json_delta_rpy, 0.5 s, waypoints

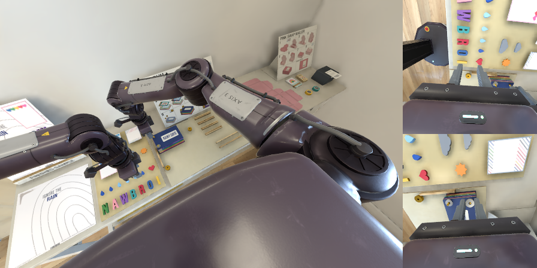R 572 9 100, 0 0 -100, 100 -1 0, 20. L 390 109 150, 0 0 -100, 100 -2 0, 34. Base. Head -31 58. Camera 116 -33 700, 45 -27 -85, -51 -86 0

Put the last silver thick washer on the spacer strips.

{"right": {"position": {"x": 1.0, "y": 1.5, "z": -0.7}, "rotation": {"roll": 0.1, "pitch": 0.0, "yaw": 0.0}, "grip": 0.00}, "left": {"position": {"x": 0.1, "y": -0.2, "z": -0.1}, "rotation": {"roll": 0.1, "pitch": 0.0, "yaw": 0.0}}, "base": {"forward": 0.2, "left": -0.1, "turn_left": 0.0}}
